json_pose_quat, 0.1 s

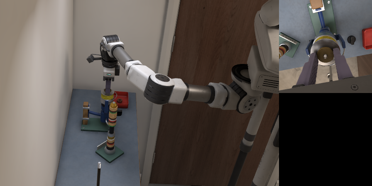R 786 -127 218, 0 0 -100, 18 -98 0, 30. Camera 544 1287 1189, 6 -82 -56, -98 -14 10
{"arm": {"position": [0.786, -0.127, 0.218], "rotation": [0.002, -0.996, -0.092, 0.002], "gripper": 0.030}}

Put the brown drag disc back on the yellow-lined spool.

{"arm": {"position": [0.786, -0.127, 0.216], "gripper": 0.045}}
